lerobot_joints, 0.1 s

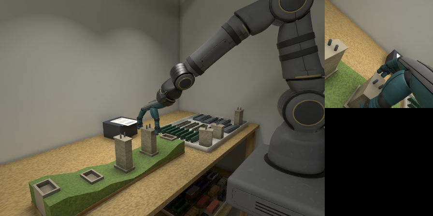R joints -20 7 4 124 -44 13 64, 469 166 959, 4 13 -99, 100 1 5, 67, tips 13 -1 105, 18 79 106, 3 79 106. Torso joints 539. Base. Camera 6 622 1181, 64 -74 -23, -76 -65 -1
{"j1.pos": -19.7, "j2.pos": 6.6, "j3.pos": 3.8, "j4.pos": 124.2, "j5.pos": -43.6, "j6.pos": 13.3, "j7.pos": 64.3, "grip.pos": 83, "thumb_x.pos": 12.8, "thumb_y.pos": -0.5, "thumb_z.pos": 104.5, "index_x.pos": 17.8, "index_y.pos": 78.8, "index_z.pos": 105.6, "middle_x.pos": 3.3, "middle_y.pos": 78.6, "middle_z.pos": 105.7, "t1.pos": 538.9, "forward.pos": 0.0, "left.pos": 0.0, "turn_left.pos": 0.0}

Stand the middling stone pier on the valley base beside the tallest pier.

{"j1.pos": -16.5, "j2.pos": 1.1, "j3.pos": 6.9, "j4.pos": 122.0, "j5.pos": -31.1, "j6.pos": 20.6, "j7.pos": 53.1, "grip.pos": 83, "thumb_x.pos": 12.9, "thumb_y.pos": -0.6, "thumb_z.pos": 104.5, "index_x.pos": 17.8, "index_y.pos": 78.9, "index_z.pos": 105.6, "middle_x.pos": 3.4, "middle_y.pos": 78.8, "middle_z.pos": 105.6, "t1.pos": 538.9, "forward.pos": -0.2, "left.pos": 0.1, "turn_left.pos": 0.0}
